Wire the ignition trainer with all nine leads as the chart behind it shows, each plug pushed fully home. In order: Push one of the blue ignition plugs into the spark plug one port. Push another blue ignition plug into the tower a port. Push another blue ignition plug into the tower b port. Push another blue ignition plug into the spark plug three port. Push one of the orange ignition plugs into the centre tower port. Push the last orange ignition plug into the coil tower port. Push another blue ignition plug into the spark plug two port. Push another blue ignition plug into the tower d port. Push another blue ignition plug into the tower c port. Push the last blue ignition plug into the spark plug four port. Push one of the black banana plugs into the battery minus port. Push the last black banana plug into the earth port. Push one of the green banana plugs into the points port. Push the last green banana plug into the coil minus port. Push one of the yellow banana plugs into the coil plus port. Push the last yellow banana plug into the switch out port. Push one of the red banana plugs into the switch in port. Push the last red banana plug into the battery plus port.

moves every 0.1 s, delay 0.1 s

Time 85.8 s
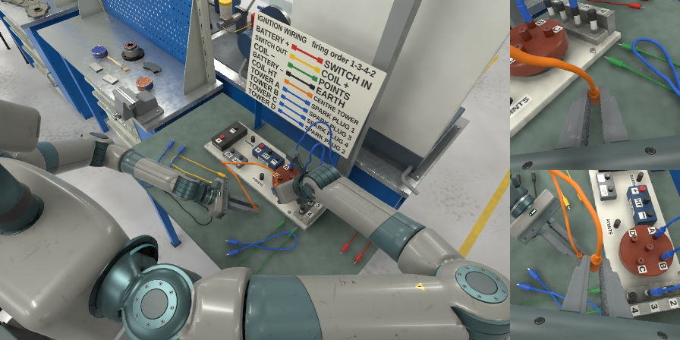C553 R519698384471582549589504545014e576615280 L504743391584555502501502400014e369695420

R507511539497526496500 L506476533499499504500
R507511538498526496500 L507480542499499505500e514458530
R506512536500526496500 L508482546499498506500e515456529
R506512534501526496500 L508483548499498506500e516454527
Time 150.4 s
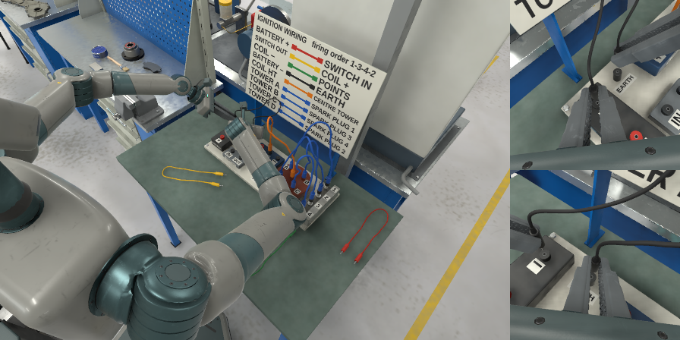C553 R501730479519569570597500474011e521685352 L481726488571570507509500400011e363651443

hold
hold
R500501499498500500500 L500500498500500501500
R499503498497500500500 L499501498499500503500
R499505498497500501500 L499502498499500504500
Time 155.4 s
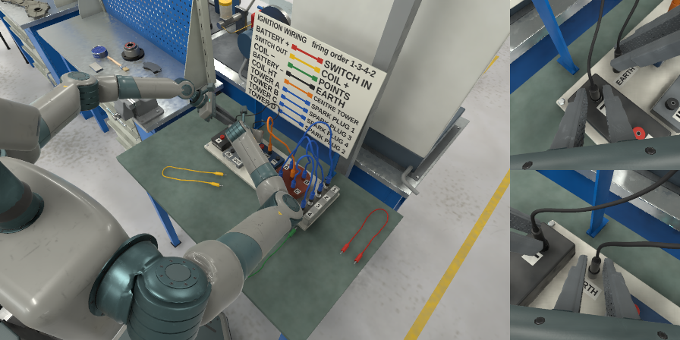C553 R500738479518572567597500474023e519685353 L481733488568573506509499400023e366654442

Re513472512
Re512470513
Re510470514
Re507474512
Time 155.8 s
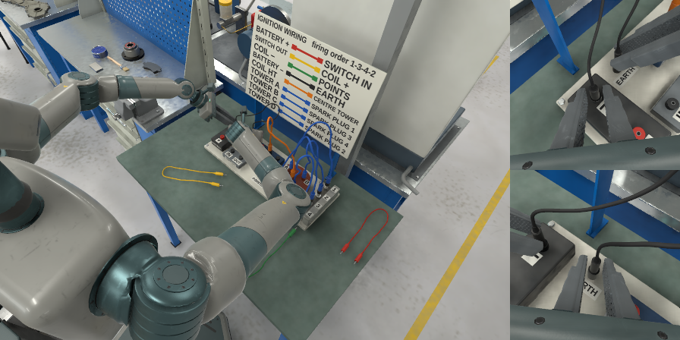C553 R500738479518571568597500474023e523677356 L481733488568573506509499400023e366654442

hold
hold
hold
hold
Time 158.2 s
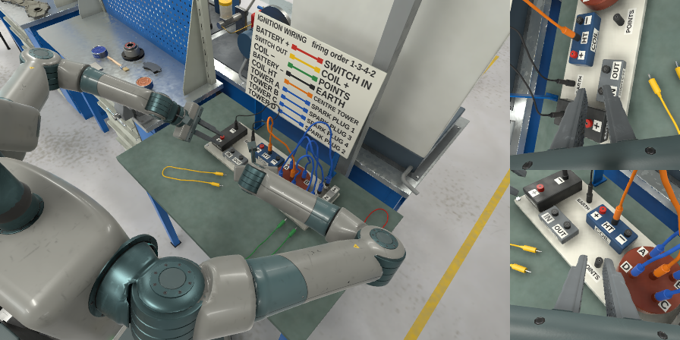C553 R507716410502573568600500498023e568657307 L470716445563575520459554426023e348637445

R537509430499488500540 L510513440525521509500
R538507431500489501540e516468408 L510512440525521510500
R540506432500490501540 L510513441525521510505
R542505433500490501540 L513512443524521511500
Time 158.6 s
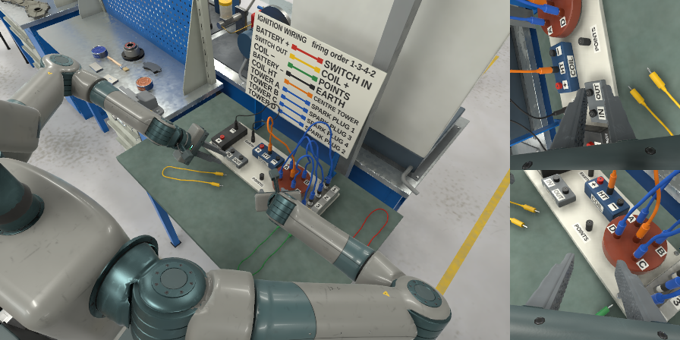C553 R518719391494573568600500509063e573652284 L473720429560575526441564451023e357641445

R542505433500491500540 L517513446524521511512e569508496
R540504432501492500527 L525513452524521512500e578502493
R536504430501492500500 L533513458523521512507e584499487
R531504430501493500500 L539512464522520512500e586495482
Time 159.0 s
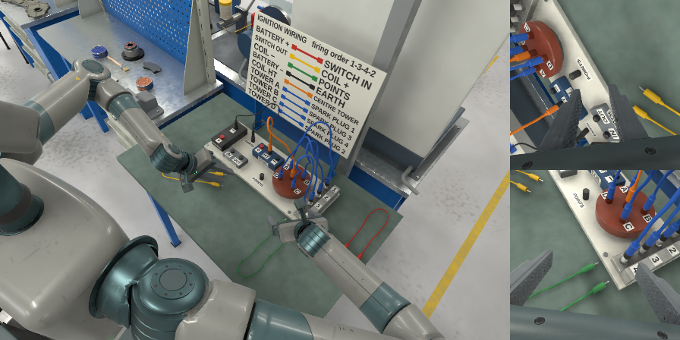C553 R531721369487573567598500519120e572640256 L479724412558575532425565485046e377644444

R525503432501494501500 L541512469521519512500
R519502438502495500500 L539511474519517511500
R513502445501495500500 L535509478517515510500
R510502451501496500500 L531507480515513509500
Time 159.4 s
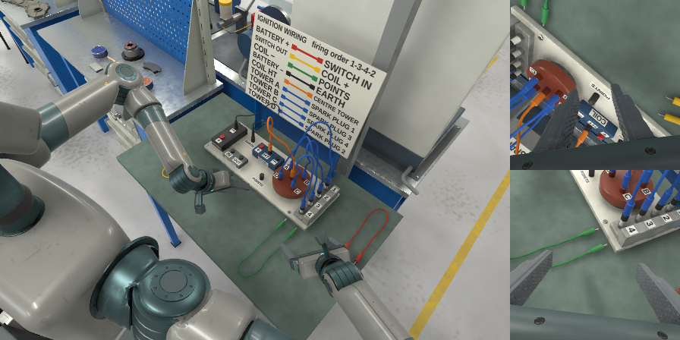C553 R540722346481572567596500527120e564628230 L493729401555574538417553518046e408642436

R508501455501496500500 L529507482514512509500
R510501458501496500500 L528507482513511508500
R511501461 L528507483512511508500
R511501463501496500500 L527507483512511508500e543492472
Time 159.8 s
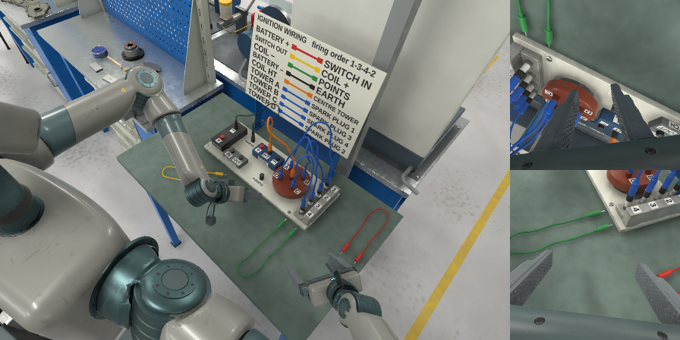C553 R543723332478572566595500531120e558622220 L503732396554573542416541536046e423641428

R511501466 L531507481513513510500e545494467
R510500470501496500500 L538509477516515512500e544506463
R508500477 L544510473519517514500e540522460
L546511471520518515500e536530458
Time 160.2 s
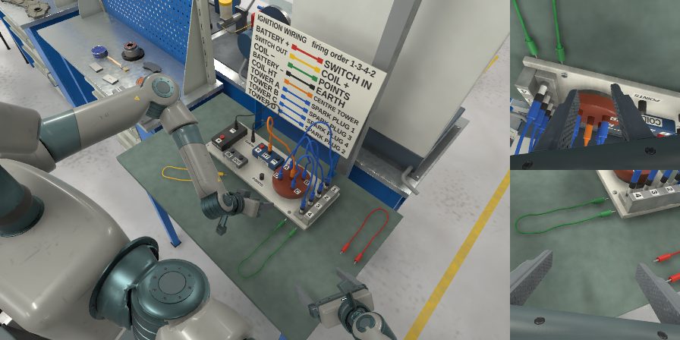C553 R547724322476571566594500534120e553621214 L513734390552573545418526552046e434640420

L541510474518517514500e528532462
L532508480514513511500e519529469
L520505487509509507500e510523480
L510502493e504515489
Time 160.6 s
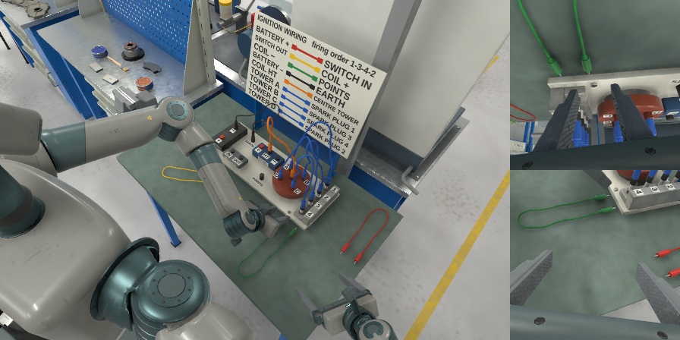C553 R548724320475571566594500535120e551622211 L526738382549571550427503568046e444649408

hold
hold
hold
hold
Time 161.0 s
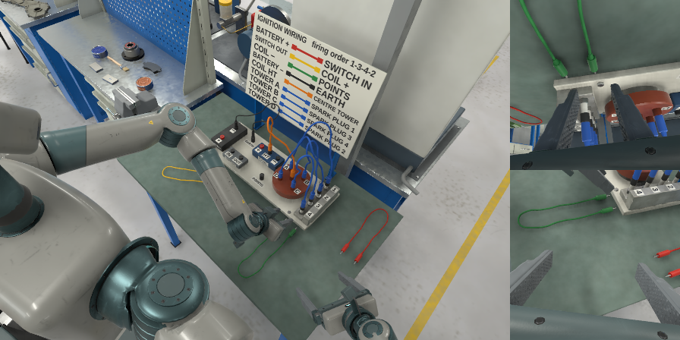C553 R548724320476571566594500535120e551622211 L528738381549571551429500570046e444653405

hold
hold
R498498500 L498499500
R496498501 L497500501
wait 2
L498499500
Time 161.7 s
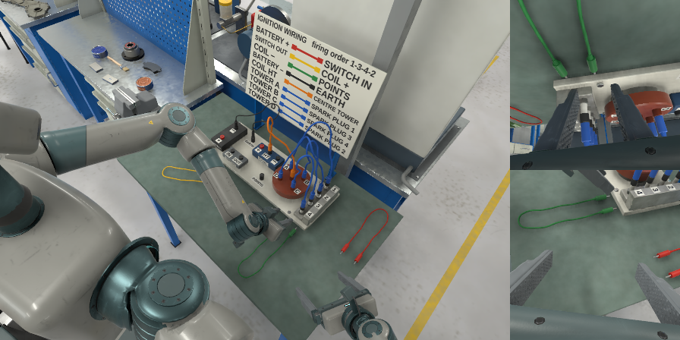C553 R547724320476571566594500535120e551622211 L527738382549571551429500570046e444653405

hold
hold
L497502500500500500493e499507499
L497506499500499500481e496515498
L496511499500498500500e493524497
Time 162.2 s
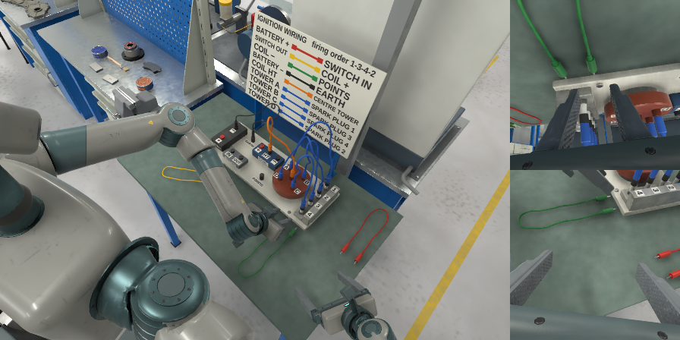C553 R547724321475571566594500535120e551622212 L527739382549571551429500570039e444653406

L495515499499498500500e490530496
L495519499499498500500e490530495
L496520499e490531494
L497518500500499500500e491528493
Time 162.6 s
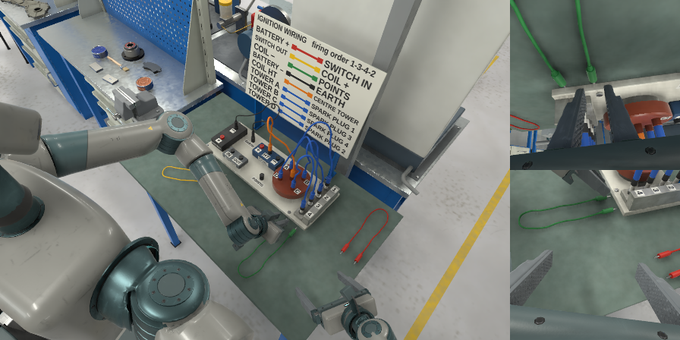C553 R547724320475571566594500535120e551622211 L526743381548571551427500569027e441661405

L498516499500500500503e492525493
L498512500e495518494
L499508500500500500495
hold
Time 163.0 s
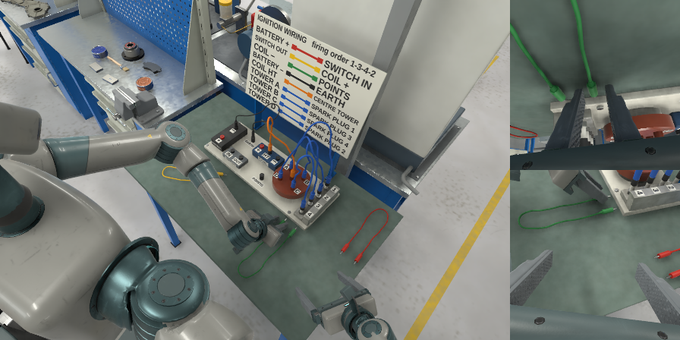C553 R547724320476571566594500535120e551622211 L526749381547572551427500568030e438669403

hold
hold
L499500500500500500475
hold
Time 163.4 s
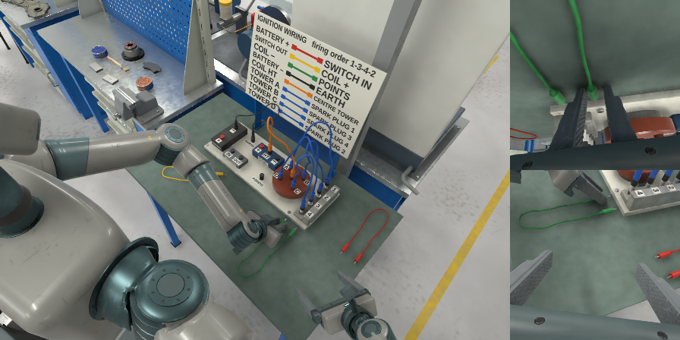C553 R547724320476571566594500535120e551622211 L526750381547572551427500568012e438670403

hold
hold
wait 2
L498493500
L498484500
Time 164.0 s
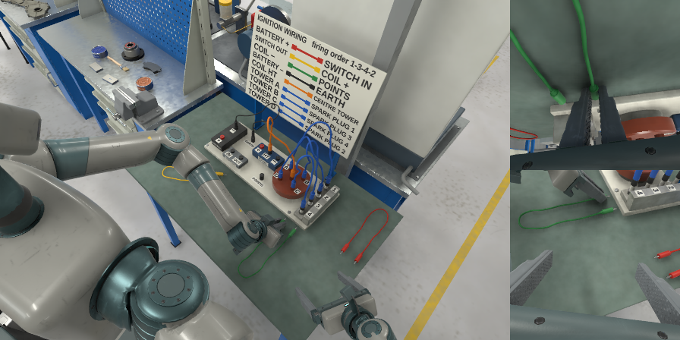C553 R547724321476571566594500535120e551622211 L526750381548571551427500568011e438670403

L498467500499499499500
L498450501497498498500
L497434502493497497500
L496422503490496496500
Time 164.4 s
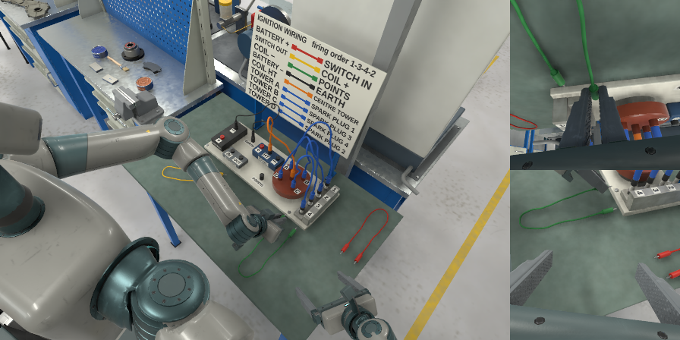C553 R547724321475571566594500535120e551622211 L526739382548572550426502567011e438666406

L495415504485494495500
L494412506482492494500
L493411506478489494500
L493411506475488493500
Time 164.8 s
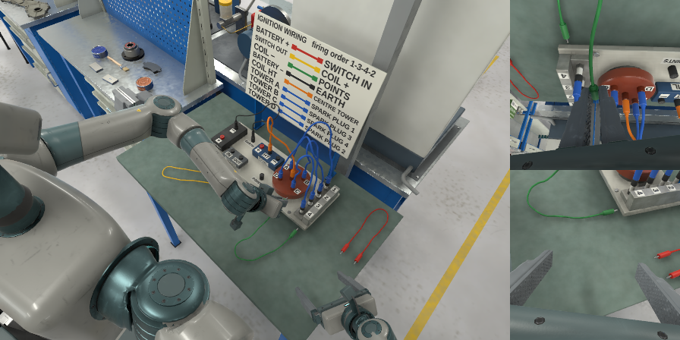C553 R547724321475571566594500535120e551622211 L524713383549577541422517560011e434654416

L492411505473487494500
L492411505473486494500
L491411504473486495500
L490411503473486496500
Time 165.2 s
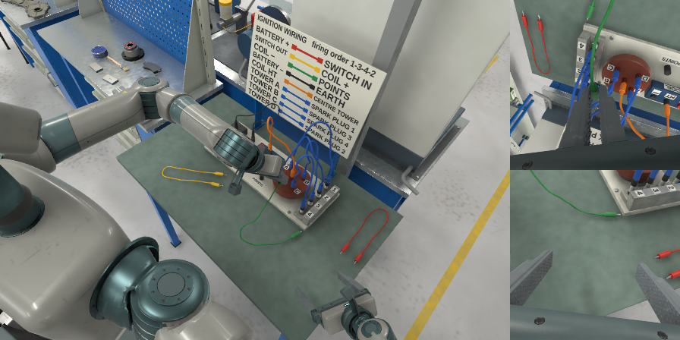C553 R547724321475571566594500535120e551622211 L522685385549584525416537540011e428644424

L487412504472486497500
R498499500 L483412505472486497500
R493500505 L478416507472486498500
R487501512 L474422509473486499500
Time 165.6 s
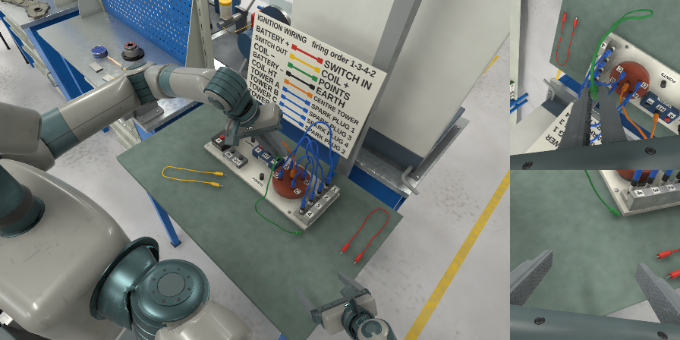C553 R547724321476571566594500535120e551622211 L519657387549587506413548514011e424635428

R481503519 L473439510476488501500
R478504524 L473457510480489501500
R475505528 L475471509482491501500
R475504529 L477481509484492501500
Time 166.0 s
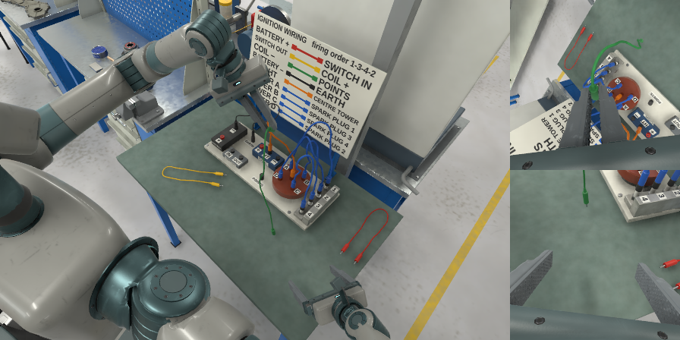C553 R542725327476571566594500535120e555622216 L511639390549587490413548489011e419629432

R476503529 L478488508486493502500
R477503529 L479494507487493502500
R478503529 L480497506488493502500
R479503530 L480498506487493502500
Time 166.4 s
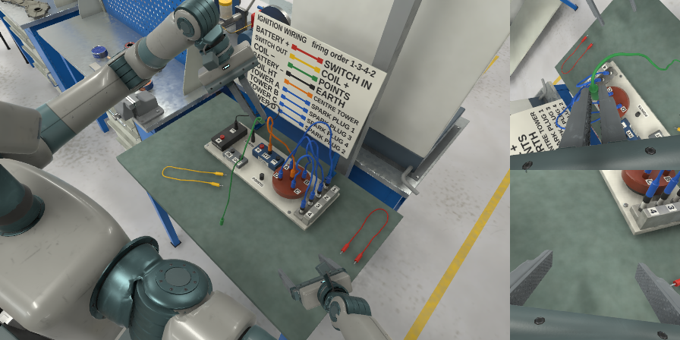C553 R535727336475571566594500535120e561625225 L504635393549585481414544474011e413630435

R477504534 L477499508485493503500
R473505540 L473499509483492504500
R468506546 L469501510480491505500
R462507551e514543551 L464506511477489506500
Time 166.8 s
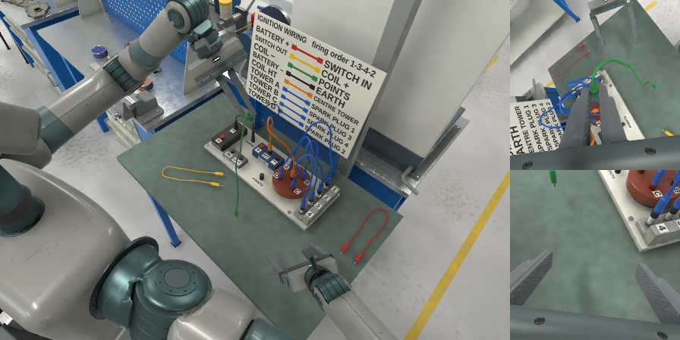C553 R528729347475571566594500535120e566631234 L497635395548583471415535460011e407635437

R456508553501500500500e511549554 L462513511475488507500
R449509550e506554556 L462523510475489508500
R444509544 L465531509477490508500
R440509535 L470537507481492507500
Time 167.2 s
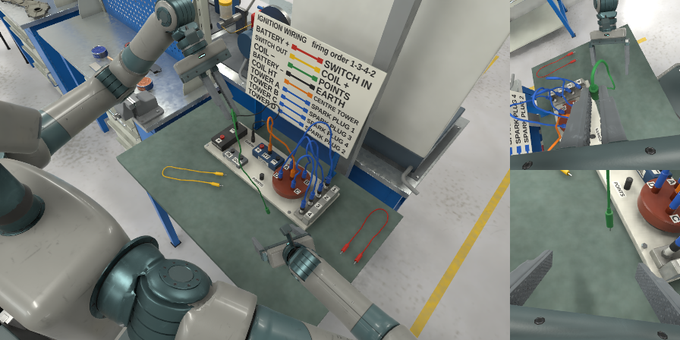C553 R514732363475571566593500536120e570645251 L486640399546577456419516443011e396645440

R442508526 L475536505485493506500
R451506518 L482529503489495504500
R465504511 L487520502493497503500
R479502505
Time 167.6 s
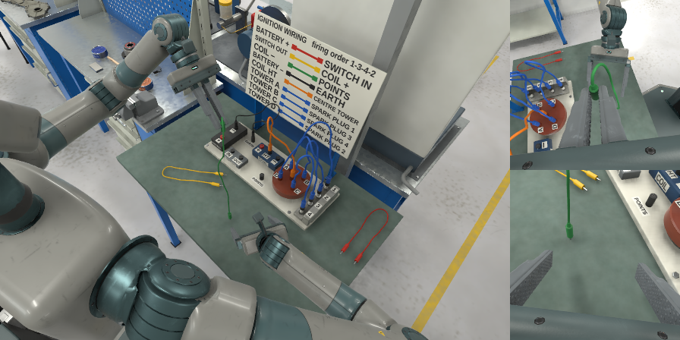C553 R496735373475571566594500535120e568664267 L479651401545571446424500435011e384659439

L496505500
R496500500
hold
hold
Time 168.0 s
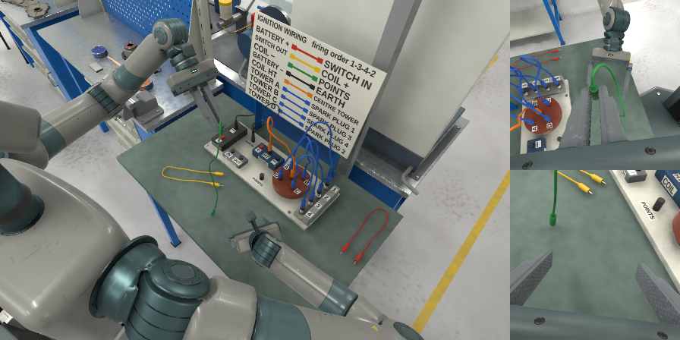C553 R494735373475571566594500535120e567666269 L478653401545571446424499435011e383660439

hold
hold
hold
hold
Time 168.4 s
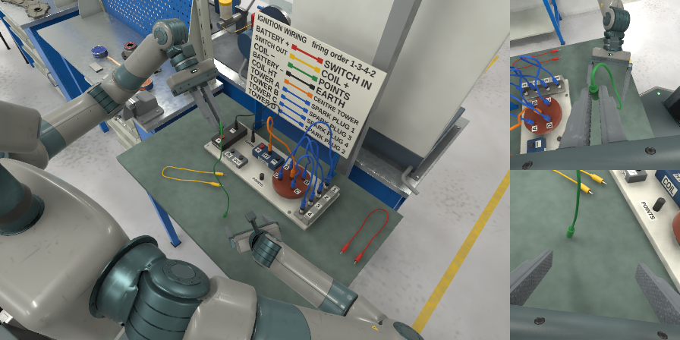C553 R494735373475571566594500535120e567666269 L478653402545571446424499435011e383660439

hold
hold
hold
hold
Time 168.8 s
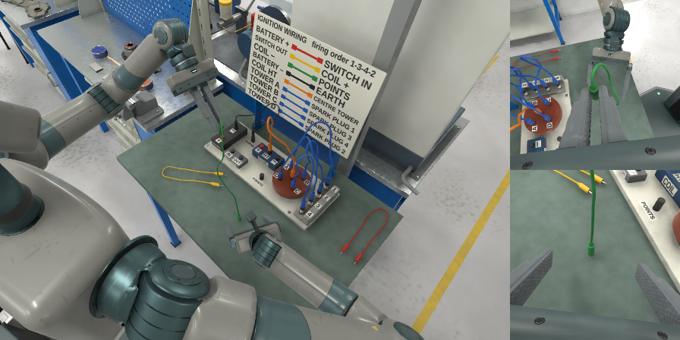C553 R494735373475571566594500535120e567666269 L478653402545571446424499435011e383660439

hold
hold
hold
hold
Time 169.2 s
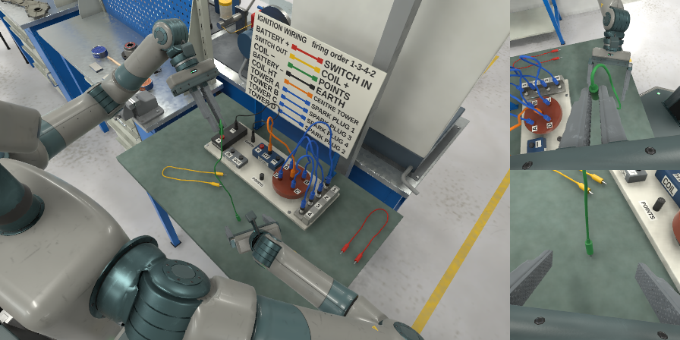C553 R494735373475571566594500535120e567666269 L478653402545571446424499435011e383660439

hold
hold
R497502501500500497490
R495506502499500494466
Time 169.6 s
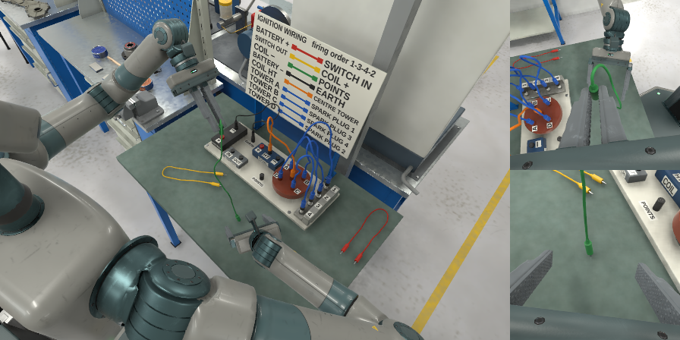C553 R494736373475571566594500535110e567667269 L478653402545571446424499435011e383660439

R492511504498501489500
R489515506497501485477
R487516508497501483500e485531541
R487516510497501483487
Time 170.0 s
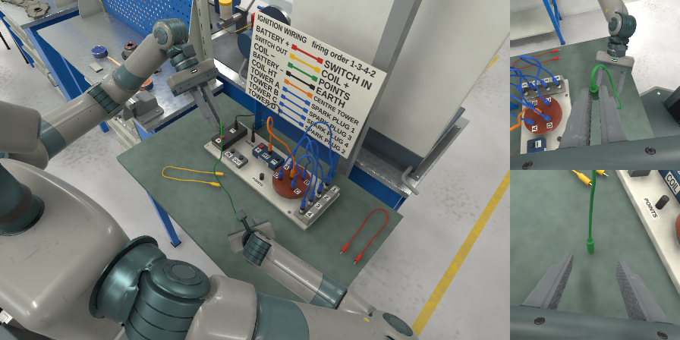C553 R491740375486575564593488535063e564674277 L478653402545571446424499435011e383660439

R489513512497501486500
R490510514498501491489
R492507516499501495500
R493506516500500498496
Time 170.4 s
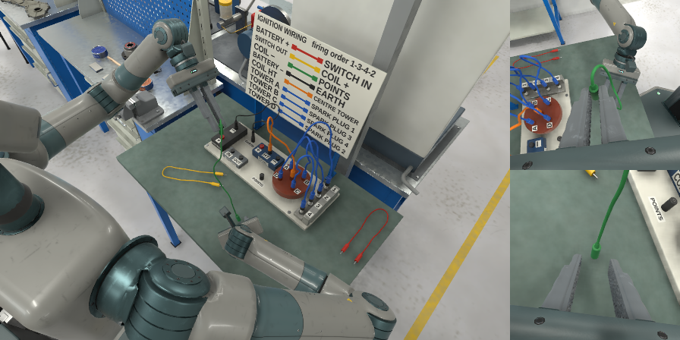C553 R489744379495578563591478535039e560681286 L478653402545571446424499435011e383660439

R494504514500500499500
R495502510
R497501506
hold
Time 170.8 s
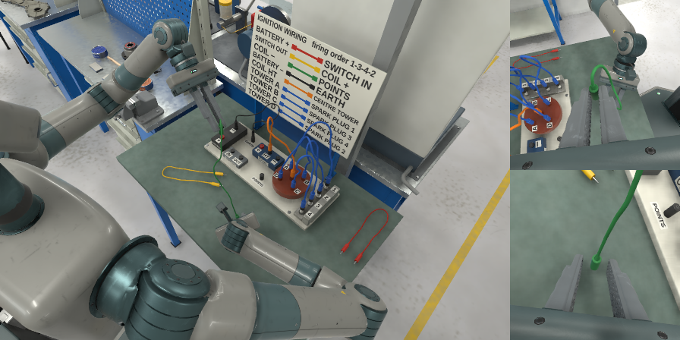C553 R487745383496578563591477534035e558683291 L478653402545571446424499435011e383660439

hold
R499499500500500500465
hold
hold
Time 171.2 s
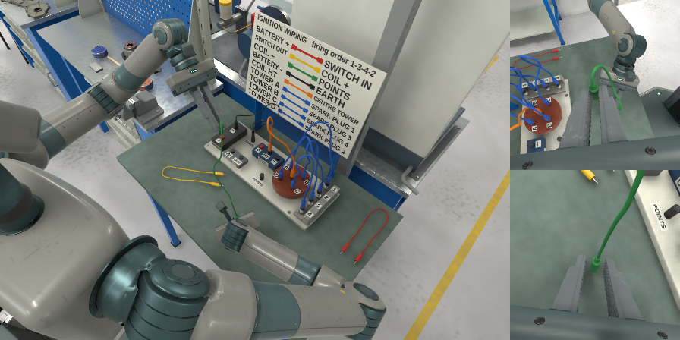C553 R487745384496578563591477534012e558684292 L478653402545571446424499435011e383660439

hold
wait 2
L501504504500499500500
L503511510
L508524521500497500500
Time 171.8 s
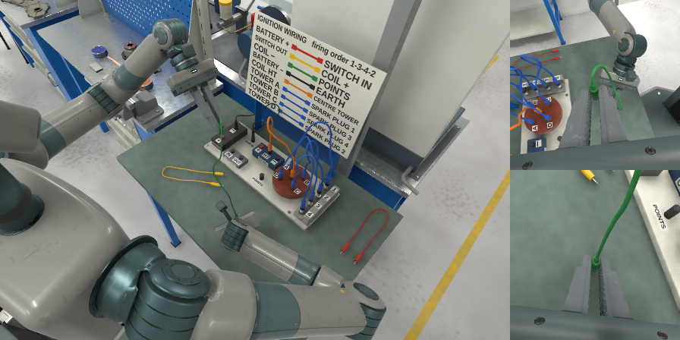C553 R487745384496578562591477534012e558684292 L478654403545571446424499435011e383661439

R499498500 L512535530500495500500
R499492500 L515545536500494500500
R500484502500501500500 L516550539500493499500
R502475511500503500500 L516553540500493499500
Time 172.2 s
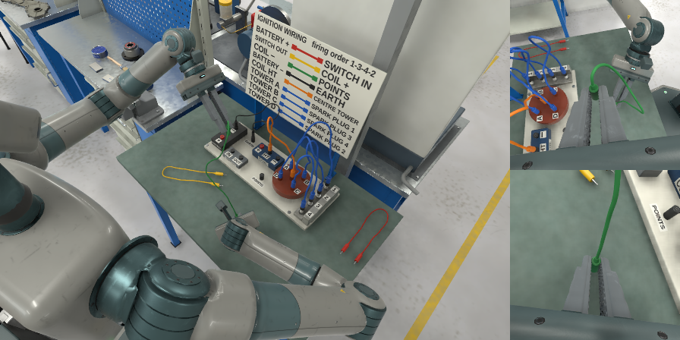C553 R487744384496578562591477534012e558683293 L483667413548570448428498431011e381667437

R504470523500506501500 L516555540501493499500
R506471540500510502500e497492538 L515557539501493500500
R508473553501513503500e492495546 L515558538501492500500
R510476560501517504500e487498549 L514560535500492500500
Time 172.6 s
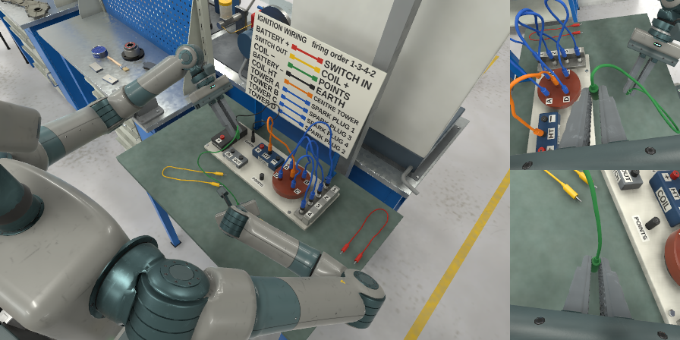C553 R489736392499578563594478528012e558682298 L488682424551570450432498427011e381672434

R512476560502519505500e484500547 L513561532500492499500
R519475556502521506500 L511562528500492499500
R528475551503522506500 L510563523501492499500
R538475547504522506500 L508564516501493499500
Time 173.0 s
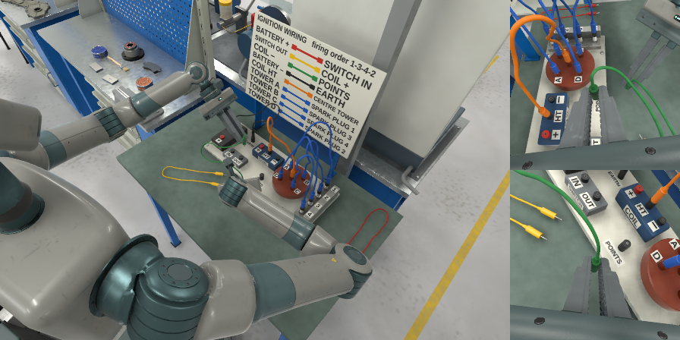C553 R495728413509577563599485504012e553681316 L493705436556569455439498421011e381680429

R546476545505521506500e498491518 L508564509501494500500
R551476545505521506500e500489516 L514556498
R552476546506520505500e499489517 L523546488
R549477548506520505500e494491521 L532532478500499500500
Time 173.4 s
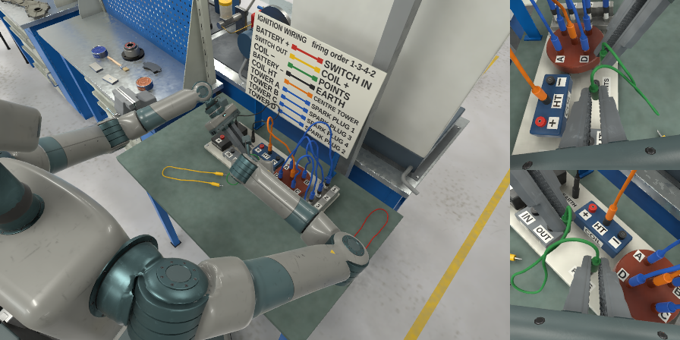C553 R508722426518575563598491483012e553679320 L496722438558569458443498418011e382686426

R544479549506519505500e490494525 L536521474
R535488544506517505500e487498525 L531513477
R524498537505514503500 L521509483
R514512525504509502500 L511505490
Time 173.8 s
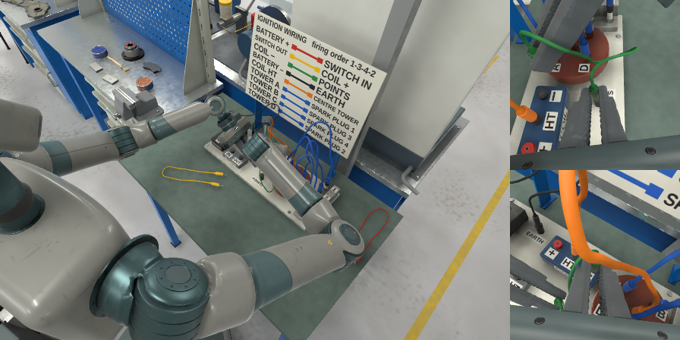C553 R523716443527573563592499462012e550676328 L507730430558569458443498418011e392690420

R506523514
R502526505
R500521501
R500513499
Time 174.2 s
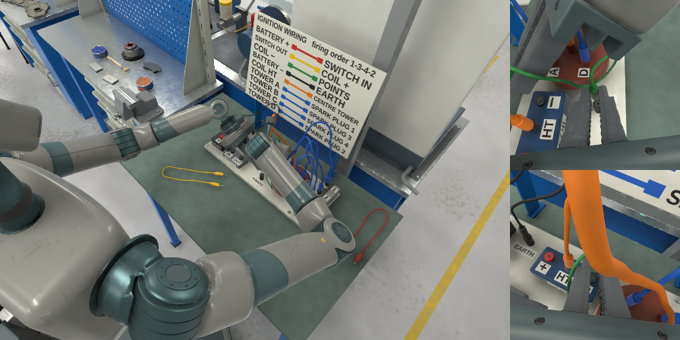C553 R525724446529572563591500458012e546680329 L509730429559569458443498418011e393690420

hold
hold
hold
hold
hold
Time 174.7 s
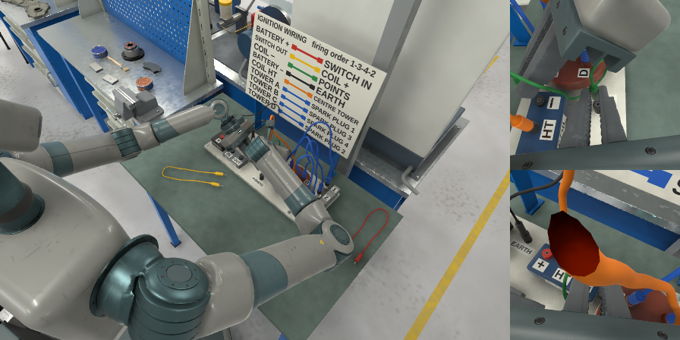C553 R525725446529572563591500458012e546681329 L509730429559569458443498418011e393690420

hold
hold
hold
L500499499
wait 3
R499501499 L498500499501500500500
R499503499499500500500 L498502499502500500500
R498506499 L497505499
R498508499 L497507499502500500500
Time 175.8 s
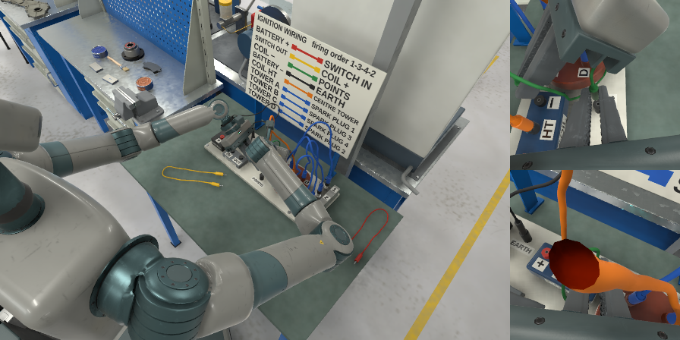C553 R525726446529572563591500458012e546681329 L509731429559570459443499418011e392690419

R498509499 L498508499
R499509499 L499508499
R499508499 L499508499
R499507500 L499507499
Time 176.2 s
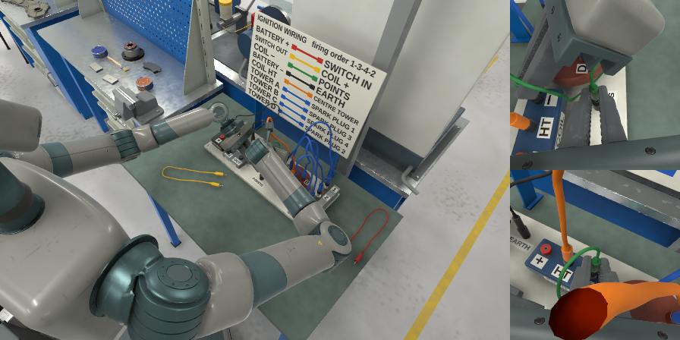C553 R525729446529572563591500458012e545682329 L508734429559570460443500418011e392691419

R499504500
L499502499
hold
hold
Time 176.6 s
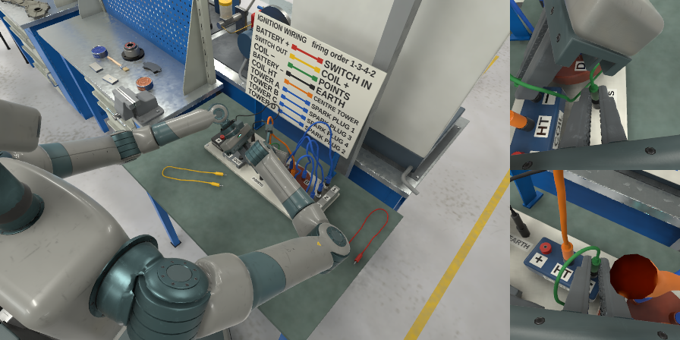C553 R525731446529572563591500458012e544683328 L508735429559570460443500418011e392692418

hold
R500503499 L500503499
R500506499 L500506499
R500509499 L500509499
R500512499 L500511499
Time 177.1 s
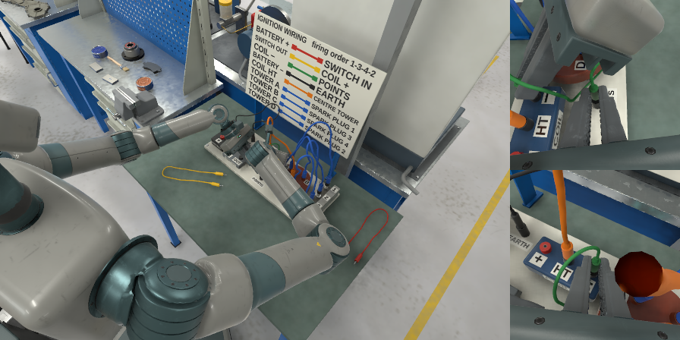C553 R525731446529572563591500458012e544684328 L508736429559570460443500418011e392692418

R500512499499500501500 L500512499
R500513499e498501502 L500513499501500501500
hold
hold
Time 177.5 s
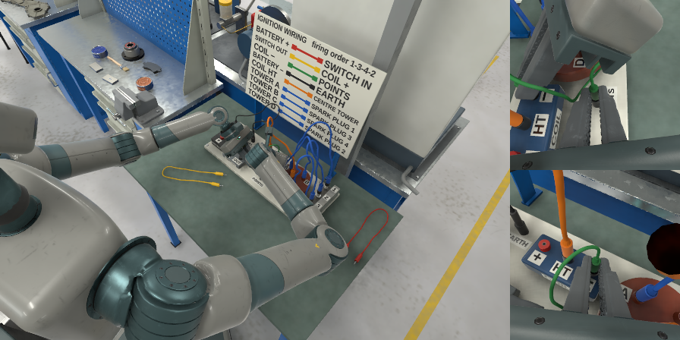C553 R525733446529572563591500458012e544684328 L508738429559570460443501418011e393692417

R500506499 L500506499
R500504499 L500503499
R500501499 L500500499
R500498498 L499498499
